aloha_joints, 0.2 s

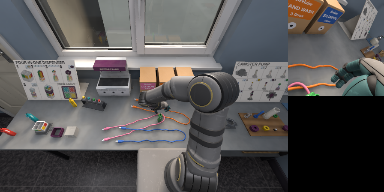R joints 10 27 40 125 -64 64 145, 395 55 133, 0 0 -100, 33 -94 0, 44, tips 13 11 104, 20 68 105, 5 68 106. Torso joints 587. Base. Head 0 52. Camera 14 159 772, 62 0 -79, 0 -100 0
[0.176, 0.465, 0.705, 2.189, -1.113, 1.110, 2.528, 0.55, 0.013, 0.011, 0.104, 0.020, 0.068, 0.105, 0.005, 0.068, 0.106, 0.587, 0.000, 0.000, 0.000, 0.001, 0.908]

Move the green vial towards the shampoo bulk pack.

[0.137, 0.549, 0.655, 2.181, -1.194, 1.086, 2.600, 0.55, 0.013, 0.011, 0.104, 0.020, 0.067, 0.105, 0.005, 0.068, 0.106, 0.587, 0.000, 0.000, 0.000, 0.002, 0.908]
